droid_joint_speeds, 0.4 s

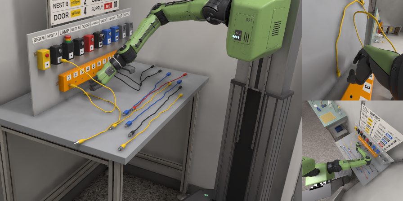R joints -35 78 102 -27 14, 433 -551 59, 33 -72 -60, 82 54 -19, 12, tips 17 28 106, 17 67 108, 6 43 74, -10 40 66. Torso joints 749. Base. Camera 1352 712 676, -66 -63 -40, -71 70 6

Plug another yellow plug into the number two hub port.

[0.02, -0.04, 0.00, 0.00, -0.04, 0.88, 0.000, 0.000, 0.000, 0.000, 0.000, 0.000, 0.000, 0.000, 0.000, 0.000, 0.000, 0.000, -0.021, 0.000, 0.000, 0.000]
